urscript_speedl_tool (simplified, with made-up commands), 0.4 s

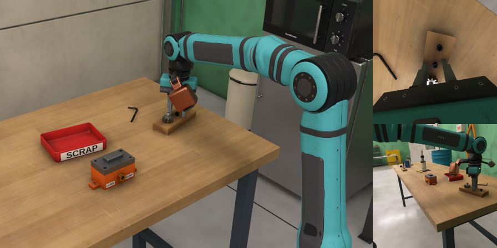R 19 812 1551, 0 100 0, 99 0 -15, 34. Camera 850, 3 48 88, 100 -6 0

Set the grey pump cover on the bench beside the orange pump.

speedl(in_tool([-0.099, -0.029, -0.151, 0.00, 0.00, 0.29]), a=5)
rq_move(177)
